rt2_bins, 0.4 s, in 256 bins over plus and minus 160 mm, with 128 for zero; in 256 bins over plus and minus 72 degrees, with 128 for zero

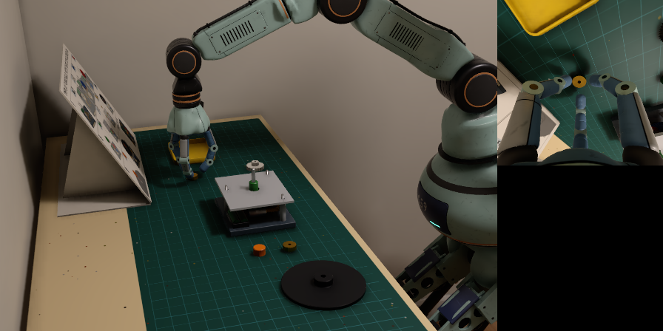R 600 -57 31, -1 0 -100, -59 81 0, 32, tips 0 -23 147, 21 13 147, -20 13 147. Base. Camera 779 1306 621, -20 -90 -40, -97 23 -3

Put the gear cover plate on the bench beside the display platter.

0 107 173 172 128 128 106 188 128 124 128 131 130 128 124 129 128 128 128 128
